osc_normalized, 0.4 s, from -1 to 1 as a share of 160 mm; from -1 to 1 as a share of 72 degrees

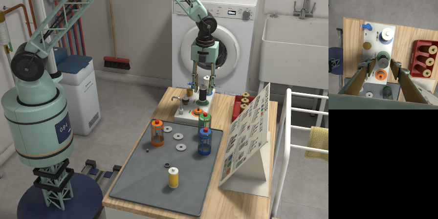R 761 326 127, 0 0 -100, 100 -1 0, 58. Base. Camera 1035 -1215 1035, -25 79 -55, 96 29 -2

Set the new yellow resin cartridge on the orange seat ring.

[-0.001, -0.018, 0.287, 0.000, 0.000, 0.000, 0.34, 0.000, 0.000, 0.000]
